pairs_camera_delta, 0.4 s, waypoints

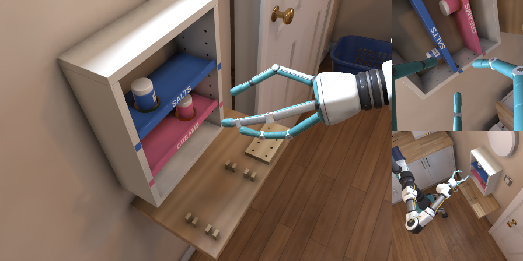R 77 -27 556, -85 15 50, 1 96 -28, 76, tips 0 -48 199, 33 19 198, -41 24 199. Base. Camera 759, -10 -69 -72

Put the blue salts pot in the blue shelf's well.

position x=+0 y=+0 z=+0 rotation rx=-0.2 ry=-0.1 rz=-0.4 grip=+13 thumb thumb_x=+0 thumb_y=-3 thumb_z=+0 index index_x=+11 index_y=+7 index_z=+1 middle middle_x=-3 middle_y=+2 middle_z=+0 | base forward=+0 left=-1 turn_left=+0.0
